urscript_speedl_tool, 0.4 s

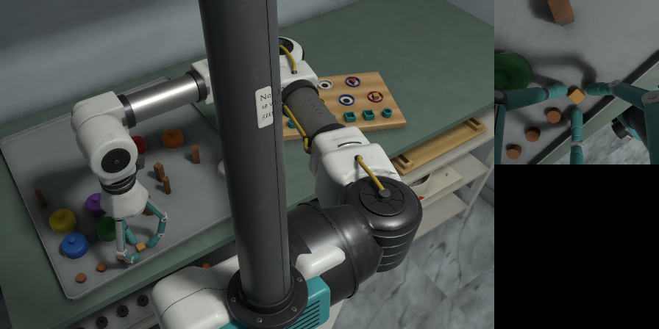R -222 818 519, 0 100 0, 76 0 -66, 28, tips 0 -20 200, 18 10 200, -18 11 199. Base. Camera 836, 0 74 67, 100 0 0

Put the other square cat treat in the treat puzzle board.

speedl(in_tool([0.000, 0.000, 0.000, 0.00, 0.00, 0.00]), a=5)
rq_move(254)
set_thumb([0.000, 0.020, 0.000])
set_index([-0.015, -0.011, 0.000])
set_middle([0.012, -0.009, 0.000])
set_base([0.000, 0.000, 0.000])
